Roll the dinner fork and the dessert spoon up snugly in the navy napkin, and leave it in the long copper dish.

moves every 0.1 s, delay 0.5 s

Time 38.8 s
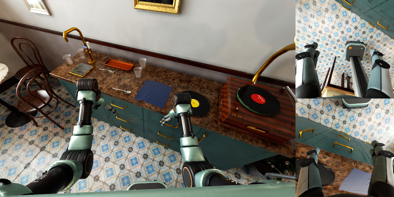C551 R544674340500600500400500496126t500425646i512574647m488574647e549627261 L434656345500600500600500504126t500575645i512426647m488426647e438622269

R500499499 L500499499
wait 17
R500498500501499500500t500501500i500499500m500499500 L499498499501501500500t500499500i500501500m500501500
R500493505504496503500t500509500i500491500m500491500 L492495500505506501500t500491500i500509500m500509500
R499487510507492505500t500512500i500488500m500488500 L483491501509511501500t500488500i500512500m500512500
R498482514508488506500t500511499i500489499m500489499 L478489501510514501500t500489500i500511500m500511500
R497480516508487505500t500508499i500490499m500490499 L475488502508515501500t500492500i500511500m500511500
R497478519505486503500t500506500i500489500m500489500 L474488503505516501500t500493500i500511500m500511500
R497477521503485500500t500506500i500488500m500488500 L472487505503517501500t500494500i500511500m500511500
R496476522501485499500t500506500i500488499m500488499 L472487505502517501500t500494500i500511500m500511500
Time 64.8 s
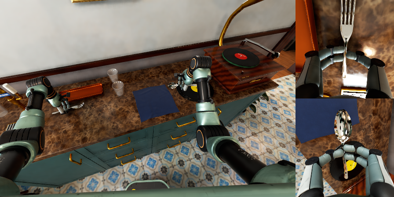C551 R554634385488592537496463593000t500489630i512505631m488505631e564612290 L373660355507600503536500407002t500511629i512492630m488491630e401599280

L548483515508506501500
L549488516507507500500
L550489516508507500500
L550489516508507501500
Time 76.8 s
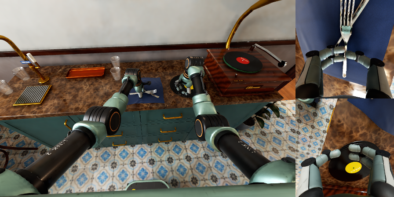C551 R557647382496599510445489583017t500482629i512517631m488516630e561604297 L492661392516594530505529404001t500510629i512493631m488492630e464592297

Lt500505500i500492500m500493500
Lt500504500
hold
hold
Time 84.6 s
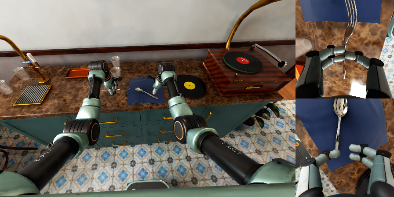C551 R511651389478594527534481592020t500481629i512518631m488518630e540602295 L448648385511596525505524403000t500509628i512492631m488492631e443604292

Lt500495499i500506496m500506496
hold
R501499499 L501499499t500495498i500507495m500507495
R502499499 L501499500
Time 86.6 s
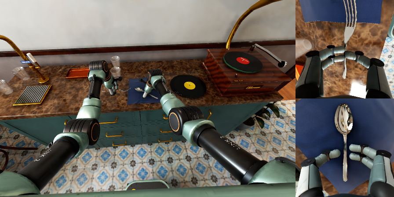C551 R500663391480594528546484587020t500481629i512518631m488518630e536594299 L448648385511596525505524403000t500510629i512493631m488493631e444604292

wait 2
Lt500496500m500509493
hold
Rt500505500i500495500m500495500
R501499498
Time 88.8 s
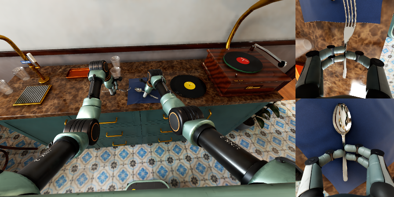C551 R500663391480594528546484587001t500490628i512508630m488509630e536594299 L448648385511596525505524403000t500510629i512493631m488493631e444604292

hold
hold
hold
hold
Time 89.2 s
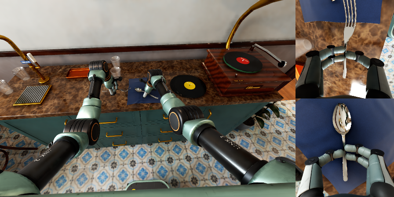C551 R500663391480594528546484587001t500490628i512508631m488508630e536594300 L448648386511596525505524403000t500510629i512493631m488493631e444604292

R501496497
R501493498500498500500
R501492500502494499500
R502492503505490498500
R503494504506487498500
R503496504505487498500
R503497505505487498500
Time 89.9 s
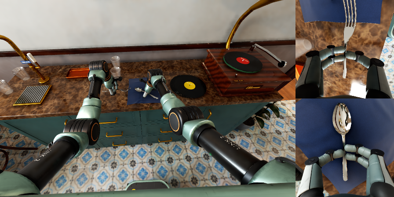C551 R500662391480594528546484587001t500490628i512508631m488508630e536594299 L448648386511596525505524403000t500510629i512493631m488493631e444604292

R503498504506487498500
R503499503506487498500
R503501503505486498500
R503502503505487498500 Li500509493m500510492
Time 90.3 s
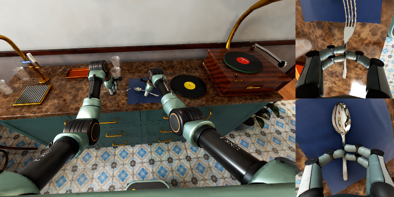C551 R501660393478593530529477593001t500490629i512508631m488508630e537594299 L448648385511596525505524403000t500510629i512493631m488493631e444604292

R503502503505488498500
R502501500503492499500
hold
Rt500504499i500495497
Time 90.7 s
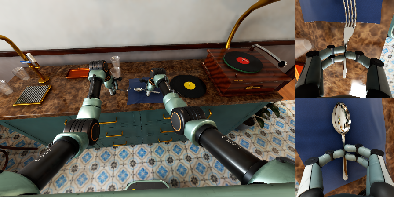C551 R501660395475591533512469594001t500490629i512508631m488508630e538595300 L448648385511596525505524403000t500510629i512493631m488493631e444604292

hold
hold
R501498498
R501499498t500502499i500498498m500498499
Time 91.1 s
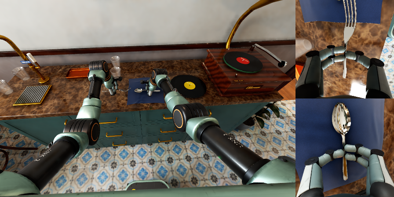C551 R502661397472590534498464593001t500490629i512508631m488508630e539593301 L448648385511596525505524403000t500510629i512493631m488493631e444604292

R501500498t500500499i500501500m500500501
Rt500498500i500502500m500502500
Rt500497500i500503500m500503500
Rt500495500i500505500m500505500
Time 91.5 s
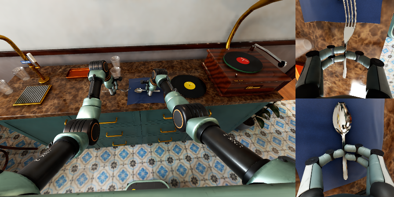C551 R502661397472590534498464593001t500490630i512507630m488508630e539593301 L448648385511596525505524403000t500510629i512493631m488493631e444604292

Rt500491500i500511500m500511500
hold
hold
hold
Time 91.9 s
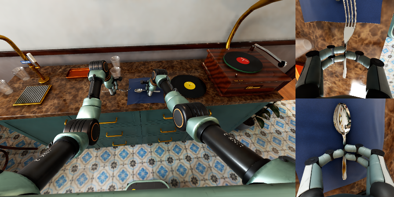C551 R502662397472590534498464593003t500489629i512508630m488509630e540592302 L448648385511596525505524403000t500510629i512493631m488493631e444604292

hold
hold
hold
R504493495499500500500
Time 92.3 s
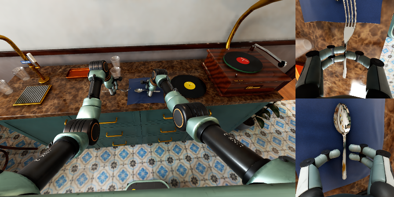C551 R502662397472590534498464593021t500480629i512518630m488518630e540592302 L448648385511596525505524403000t500510629i512493631m488493631e444604292

R508487493498500500500
R515482491497498499500
R523480489496496497500
R535483487496492494500
R544488486496489492500
R548491486497487491500
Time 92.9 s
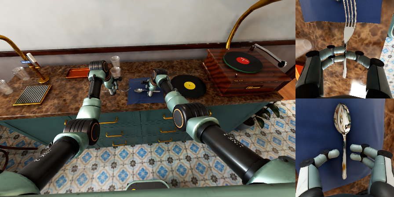C551 R503661397472590533498465594024t500479629i512520630m488520630e540593301 L448648385511596525505524403000t500510629i512493631m488493631e444604292

R550491486497486491500 L504499499
R549491487496486490500 L517500501501500499500
R549491487496487490500 L532502504503500498500
R549491486496487490500 L544503506504500498500
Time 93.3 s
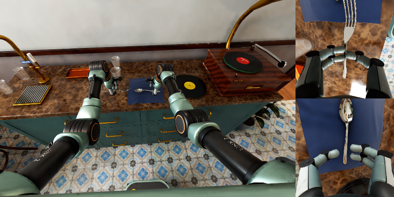C551 R515653392476593526488470595024t500479629i512520630m488520630e545600298 L448648385511596525505524403000t500510629i512493631m488493631e444604292

R548492486496487491500 L550504507503500498500
R542492488497488492500 L552504508503500498500
R532493491498491494500 L548504507504500498500
R517496494499495496500 L541503505504500499500
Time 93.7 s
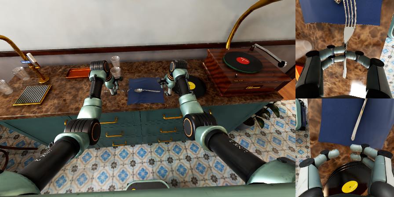C551 R535650387484597518466478591024t500479629i512520630m488520630e554603298 L453648386512596526506525403000t500510629i512493631m488493631e447604292

L532502504503500499500
L519500502
hold
hold
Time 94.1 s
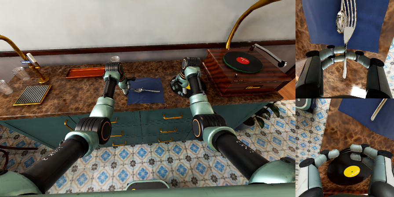C551 R553647383493599512449486585024t500479629i512520630m488520630e560604297 L470651390514595529506529404000t500510629i512493631m488493631e456601293

hold
hold
L500499498
R499499499
